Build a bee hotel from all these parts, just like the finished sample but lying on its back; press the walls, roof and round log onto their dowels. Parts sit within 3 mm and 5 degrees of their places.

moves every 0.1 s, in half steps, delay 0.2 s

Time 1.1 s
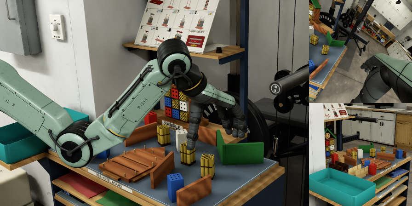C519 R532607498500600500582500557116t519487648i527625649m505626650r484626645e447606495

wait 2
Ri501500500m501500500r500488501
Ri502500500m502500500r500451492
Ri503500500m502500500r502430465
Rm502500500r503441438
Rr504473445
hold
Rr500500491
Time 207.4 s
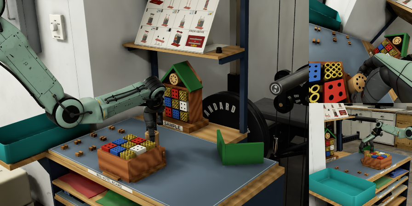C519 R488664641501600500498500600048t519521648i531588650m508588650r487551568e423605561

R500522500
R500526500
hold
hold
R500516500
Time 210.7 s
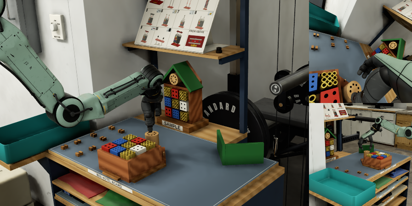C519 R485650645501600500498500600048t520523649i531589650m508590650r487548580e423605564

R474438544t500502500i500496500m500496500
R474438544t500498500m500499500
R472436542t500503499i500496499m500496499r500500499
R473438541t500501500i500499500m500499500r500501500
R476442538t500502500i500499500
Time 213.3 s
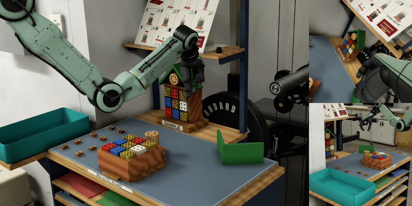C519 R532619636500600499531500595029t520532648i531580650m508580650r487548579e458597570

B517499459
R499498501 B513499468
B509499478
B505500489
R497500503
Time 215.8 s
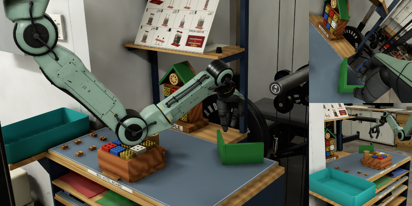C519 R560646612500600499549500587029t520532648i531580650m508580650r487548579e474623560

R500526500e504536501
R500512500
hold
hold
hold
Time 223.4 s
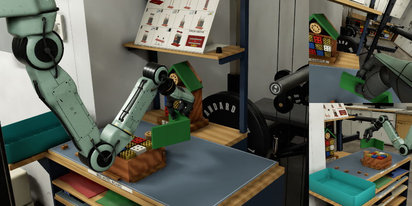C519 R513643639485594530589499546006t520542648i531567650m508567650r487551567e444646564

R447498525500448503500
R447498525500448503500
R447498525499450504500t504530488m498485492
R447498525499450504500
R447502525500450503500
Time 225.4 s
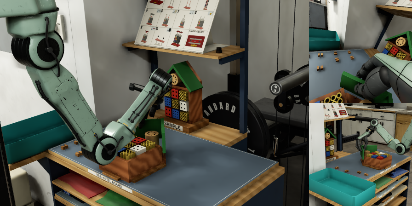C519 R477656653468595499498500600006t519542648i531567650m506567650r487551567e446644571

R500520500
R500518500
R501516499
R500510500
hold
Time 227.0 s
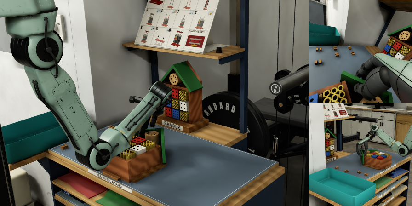C519 R477666653469595501499499600005t521542648i533566650m508566649r487551567e442646568

R499506499
R497504500
hold
hold
Rt502521492i496490496m500490495
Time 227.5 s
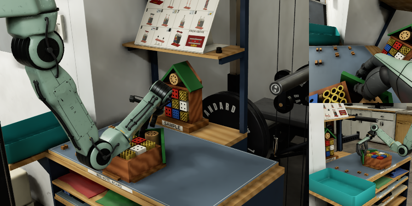C519 R477666653469595500499500600006t521542648i533566650m508566650r487551567e442646568

R499504499t501500500i500499500m500499500
R499502499t500499500i500501500m500501500
Ri501501500
R499502499t500500499i500501500m500501500
R499498499i500501500
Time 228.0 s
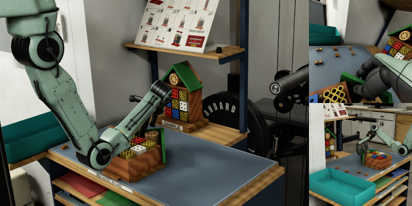C519 R477666652469595500499500600010t521539649i533568650m508568650r487551567e442646568

Rt500496500i500505500m499505500r500500501
R500494500t499493500i499510499m499511499r500498506
R500478500i498509500m500509500
R506462497500500497500t499498500i498505500r500499506
R532448483499498486500t499501500r500499506
R561444463500498476500r500499506
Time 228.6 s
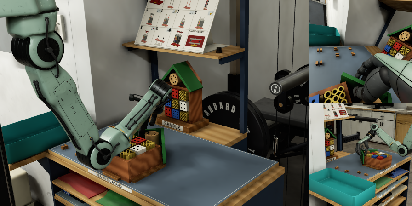C519 R476663652469595500499500600025t520533648i532576649m507577650r487549572e443646568

R577466451500500467500m500499500
R581496447500500465500t500501501
R562510462500500473500
R537514477499500483500
R518510489
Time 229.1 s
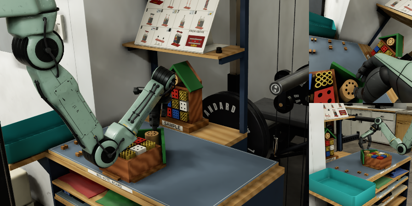C519 R495654641495600501499499600025t519534649i531578650m508577650r487548579e447645567

hold
hold
hold
R500510500
R500520500
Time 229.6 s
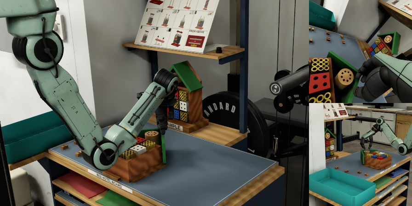C519 R499656639500600500499500600024t519535649i531578650m508577650r487548579e447645566

R500528500
R499536501
R499538501
R499534501
R500514503t501499500
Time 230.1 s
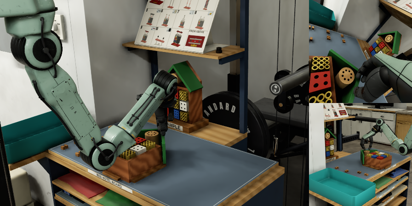C519 R499657639501600500499500600024t519535648i531578650m508577650r487548579e446645565

R500492500
R500488500
hold
hold
hold
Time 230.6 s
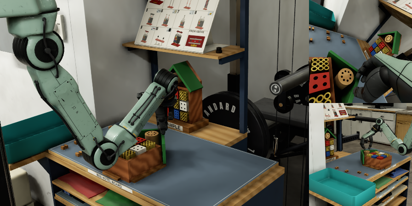C519 R499656639500600500499500600024t520534648i531577650m508577650r487548579e447645566

hold
hold
R504492501t500496500i500504500m500504500
R510484504t500493500i500508500m500508500
R519472506t500490500i500510500m500511500
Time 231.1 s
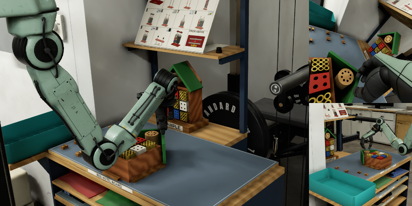C519 R499656639500600500499500600025t520534648i531578650m508577650r487548579e447645566

R524464509t500489500i500511500m500511500
R529456510t500489500i500511500m500511500
R532454510t500489500i500511500m500511500
R532456510t500490500i500510500m500510500
R527462509t500493500
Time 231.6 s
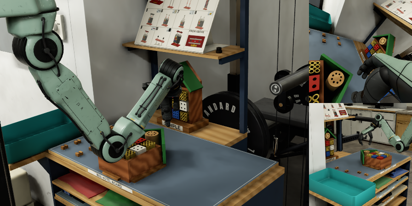C519 R505646642500600500499500600056t520519648i531594650m508594650r487548579e454641570

R519474506
R510484504
hold
R500498500
R500500500
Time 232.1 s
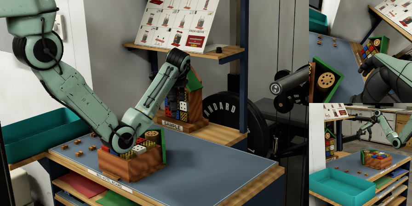C519 R511638643500600500499500600072t519511649i531602650m508602650r487548579e462636575

hold
hold
hold
hold
hold
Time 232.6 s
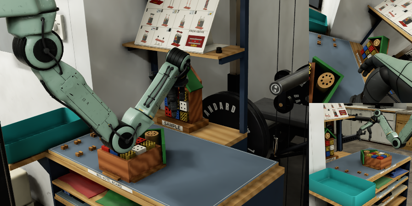C519 R511638643500600500499500600072t519511649i531602650m508602650r487548579e462636575

hold
hold
hold
hold
hold
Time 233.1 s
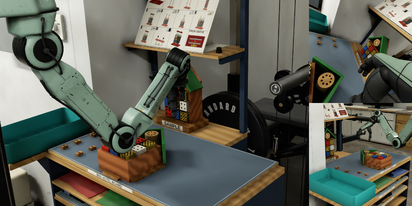C519 R511638643500600500499500600072t519511649i531602650m508602650r487548579e462636575

done
